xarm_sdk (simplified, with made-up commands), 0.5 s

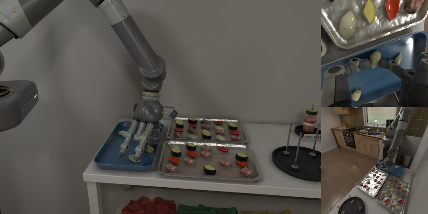R 535 32 16, -12 -15 -98, -59 -79 19, 20, tips 0 -24 158, 30 117 163, 0 19 160, -30 115 166. Base. Camera 455 -827 491, 14 93 -35, 99 -15 -1
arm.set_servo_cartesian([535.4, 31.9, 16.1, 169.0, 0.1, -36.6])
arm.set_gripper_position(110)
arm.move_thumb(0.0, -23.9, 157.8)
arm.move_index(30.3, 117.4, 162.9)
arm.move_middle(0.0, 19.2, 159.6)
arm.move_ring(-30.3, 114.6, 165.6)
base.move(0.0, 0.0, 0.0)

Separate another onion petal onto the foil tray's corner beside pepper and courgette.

arm.set_servo_cartesian([535.5, 32.0, 26.0, 169.0, 0.1, -36.6])
arm.set_gripper_position(23)
arm.move_thumb(0.0, -20.9, 156.8)
arm.move_index(30.3, 108.4, 169.3)
arm.move_middle(0.0, 16.3, 158.9)
arm.move_ring(-30.3, 115.6, 164.6)
base.move(-0.2, 0.0, 0.0)
